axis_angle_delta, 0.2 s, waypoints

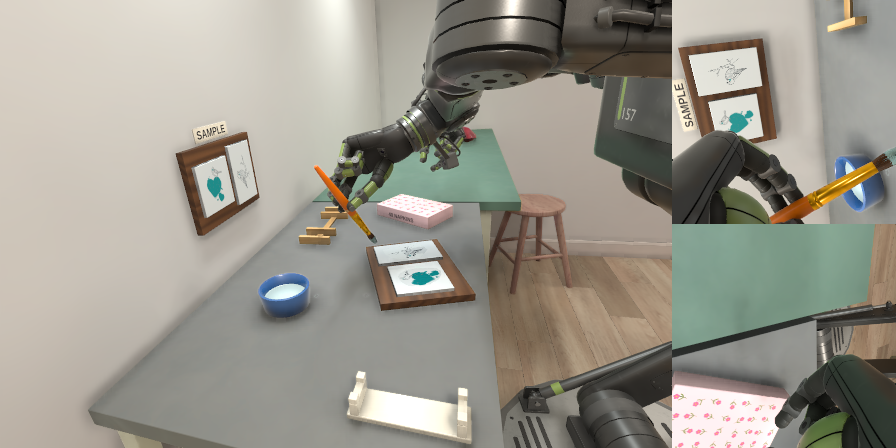R 362 -342 119, 50 64 -59, -71 -8 -70, 8, tips 15 30 125, 16 63 125, 7 44 75, -10 40 66, -22 39 59. L 519 24 153, 43 70 -57, -85 52 0, 8, tips 15 -35 125, 24 -57 126, 6 -58 125, -10 -43 56, -22 -42 51. Base. Camera 433 568 341, 18 -91 -38, -98 -15 -11

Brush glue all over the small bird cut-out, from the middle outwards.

right position: 0.0 0.0 0.0; thumb: 0.0 0.0 0.0; index: 0.0 0.0 0.0; middle: 0.0 0.0 0.0; ring: 0.0 0.0 0.0; little: 0.0 0.0 0.0
left position: -3.9 -2.8 -0.6; rotation: 0.02 0.49 0.87 0.3; gripper: 0.0; thumb: 0.1 -1.7 -0.6; index: -0.3 0.9 -0.4; middle: -0.1 0.8 -0.4; ring: 0.0 0.0 0.0; little: 0.0 0.0 0.0
base: 0.0 0.0 0.0
